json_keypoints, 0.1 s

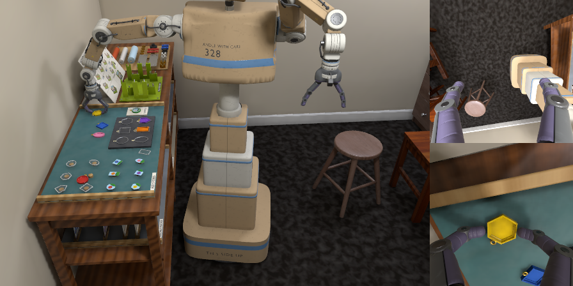R -14 -711 12, 1 1 -100, 6 100 1, 49, tips 0 -33 131, 0 33 132. L 358 387 345, 0 0 -100, 0 -100 0, 126, tips 0 75 146, 0 -74 147. Base. Camera 1671 144 1070, -81 -11 -58, -12 99 -1
{"right": {"points": [-15.1, -711.7, 132.2, -16.4, -745.5, 12.0, -12.6, -676.6, 12.4], "thumb": [0.0, -33.1, 130.8], "index": [0.0, 32.6, 131.6]}, "left": {"points": [358.8, 386.4, 464.7, 358.4, 313.6, 344.5, 358.6, 459.6, 344.8], "thumb": [0.0, 74.5, 146.0], "index": [0.0, -74.1, 146.5]}, "base": [0.0, 0.0, 0.000]}

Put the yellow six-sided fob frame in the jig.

{"right": {"points": [-15.6, -712.1, 130.8, -17.0, -746.4, 10.7, -13.0, -677.1, 10.9], "thumb": [0.0, -33.8, 130.9], "index": [0.0, 33.0, 131.7]}, "left": {"points": [358.5, 386.9, 464.6, 358.3, 314.0, 344.5, 358.4, 460.1, 344.7]}, "base": [-0.1, -0.1, 0.000]}
